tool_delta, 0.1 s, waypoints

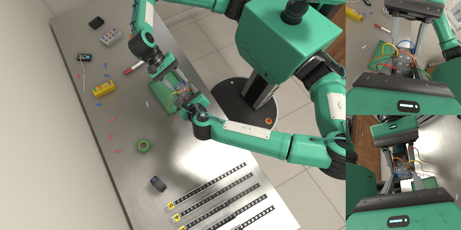R -6 746 428, 61 70 -37, -78 44 -45, 50. L 20 768 405, -25 46 85, 78 -43 46, 54. Base. Camera 988, -4 93 37, 100 4 0

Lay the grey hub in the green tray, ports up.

R500500499500502499490 L499501488500499500500
